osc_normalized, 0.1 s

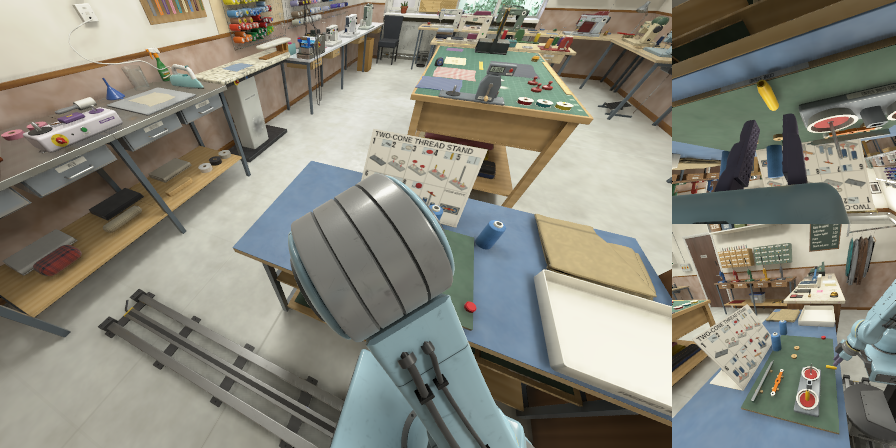R 352 242 70, 44 -3 -90, 8 100 0, 27. Base. Head 23 48. Camera 13 215 675, 62 26 -74, 39 -92 0

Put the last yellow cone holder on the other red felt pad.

[-0.002, -0.005, -0.002, 0.000, 0.000, 0.000, 0.26, 0.000, 0.000, 0.000, 0.000, 0.000]
